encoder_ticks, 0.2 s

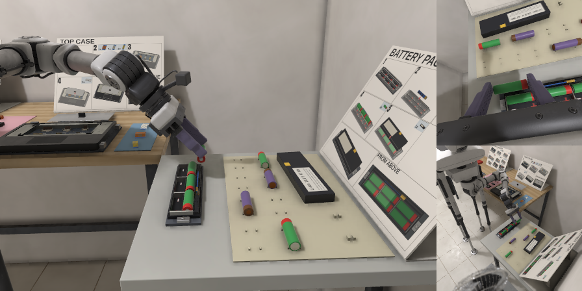R joints -99 92 91 139 122 59 -53, 664 169 68, 67 5 -74, 7 -100 0, 64. Torso joints 611. Camera 739 -548 340, -5 93 -35, 100 4 -2
918,3093,3088,3630,3441,2722,1440,64,611

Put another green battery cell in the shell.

917,3121,3088,3666,3400,2749,1417,59,610
